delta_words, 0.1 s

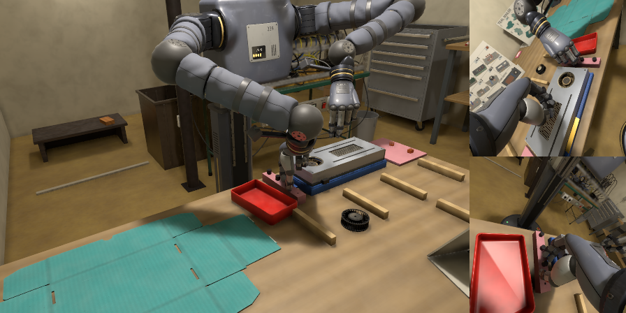R 115 429 754, 0 100 1, 0 -1 100, 24, tips 15 26 124, 23 67 125, 6 64 125, -10 41 62, -22 40 55. L 262 354 888, 0 100 0, 16 0 99, 3, tips 14 -37 124, 24 -55 125, 6 -55 126, -10 -43 56, -22 -42 51. Base. Camera 468, -2 43 90, 100 4 0

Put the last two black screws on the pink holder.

R up 2 open 1t500499500i500497500m500501501r500500502l500500502 L right 0 close 3t501488496i498509497m500503499r500501500l501501501
